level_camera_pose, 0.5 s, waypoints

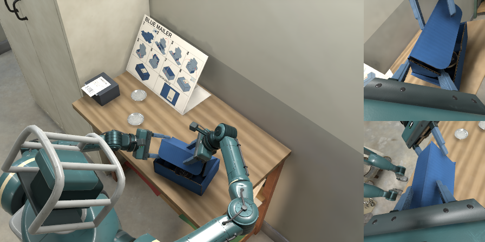R 24 1177 831, -58 80 16, 19 -6 98, 60. L -66 1220 899, 89 42 18, -18 69 -70, 66. Base. Camera 1340, 0 76 65, 100 0 0
R506794458442580516519494598060 L484805475589542518482569430066 B500500500

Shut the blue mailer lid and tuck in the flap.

R506795459448581526518481596051 L484805475589543518482568429060
